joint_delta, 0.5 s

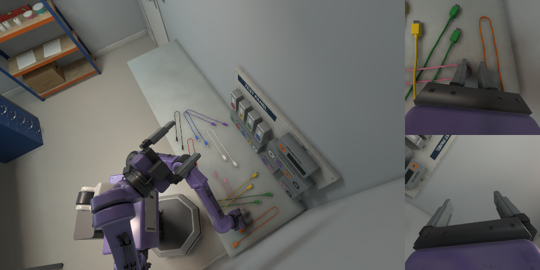R joints 157 1 104 32 89 82 -148, 406 61 785, 71 69 -16, -43 60 68, 94. L joints 113 -15 48 75 59 70 91, 606 -71 23, 69 15 -71, 21 -98 0, 28. Torso joints 690. Base. Camera 484 -160 1235, -5 46 -89, 99 -11 -12

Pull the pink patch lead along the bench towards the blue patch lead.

L490494497489503502497500 B500500500
